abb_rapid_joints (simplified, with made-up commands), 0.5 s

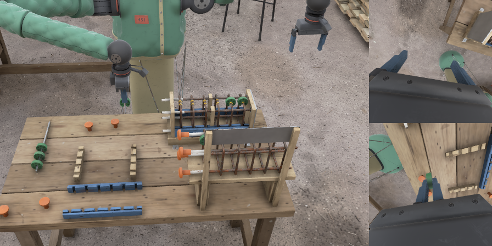R joints 115 44 -111 120 -76 79 -16, 651 -134 207, 0 0 -100, 100 -5 0, 11. L joints 12 105 0 114 108 -95 23, 556 606 329, 0 0 -100, 0 -100 0, 110. Torso joints 612. Base. Camera 1837 -66 1154, -73 10 -68, 13 99 2
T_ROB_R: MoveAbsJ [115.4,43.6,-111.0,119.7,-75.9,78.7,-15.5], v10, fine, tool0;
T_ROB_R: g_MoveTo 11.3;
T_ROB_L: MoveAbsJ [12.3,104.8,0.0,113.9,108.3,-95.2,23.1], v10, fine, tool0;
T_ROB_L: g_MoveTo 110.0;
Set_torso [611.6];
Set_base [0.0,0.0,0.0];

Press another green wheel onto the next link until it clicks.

T_ROB_R: MoveAbsJ [115.4,31.0,-107.3,114.6,-71.9,77.9,-8.5], v300, fine, tool0;
T_ROB_R: g_MoveTo 0.3;
T_ROB_L: MoveAbsJ [12.3,104.9,0.1,114.0,108.3,-95.2,23.2], v10, fine, tool0;
Set_base [0.0,0.2,0.0];
